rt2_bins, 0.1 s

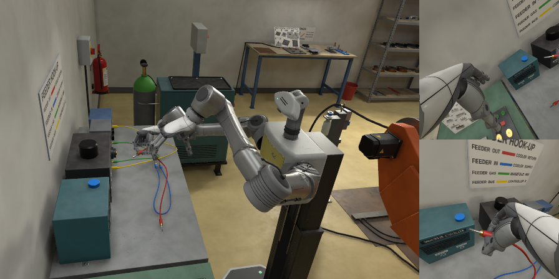R 673 -157 1223, 31 31 -90, 73 -68 2, 2, tips 18 37 122, 19 62 124, 7 49 68, -11 46 60. L 579 142 1406, 0 0 -100, -100 0 0, 104, tips 9 10 133, 25 -112 135, 6 -113 135, -11 -113 131. Base. Camera 740 1125 2019, -25 -84 -48, -97 23 9

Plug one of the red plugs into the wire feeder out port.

0 127 117 128 127 127 112 255 128 128 128 128 128 128 128 128 128 128 128 128 128 128 128 128 128 128 0 128 128 128 128 128 128 128 128 128 128 128 128 128 128 128
